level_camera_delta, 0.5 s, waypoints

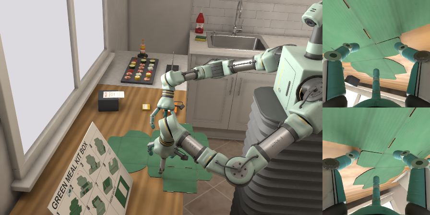R 46 846 1341, -12 87 -48, -11 -49 -87, 84, tips 0 -50 147, 43 25 147, -43 25 147. L 39 832 1066, -9 92 39, -5 38 -92, 86, tips 0 53 147, 43 -25 147, -44 -25 147. Base. Camera 1765, 2 48 88, 100 -5 0

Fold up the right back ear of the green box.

R497496506494489495501t500500500i500501500m500501500 L555509546471538501499t500498500i500500500m500500500 B500500500
